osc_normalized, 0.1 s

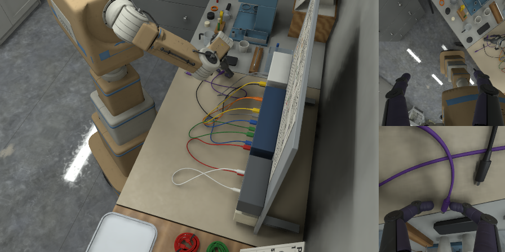R 456 -255 2, 30 7 -95, -26 97 -1, 27, tips 0 -23 130, 0 21 130. L 358 198 557, 0 0 -100, 0 -100 0, 126, tips 0 75 146, 0 -74 147. Base. Camera -298 -1099 1177, 31 48 -82, 82 -57 -3

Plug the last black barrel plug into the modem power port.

[0.000, -0.002, 0.038, 0.000, 0.000, 0.000, 0.56, 0.000, 0.000, 0.000, 0.000, 0.000, 0.000, 0.000, 0.000, 0.000, 0.000, 0.000, 0.000, -1.00, 0.000, 0.000, 0.000, 0.000, 0.000, 0.000, 0.000, 0.000, 0.000]
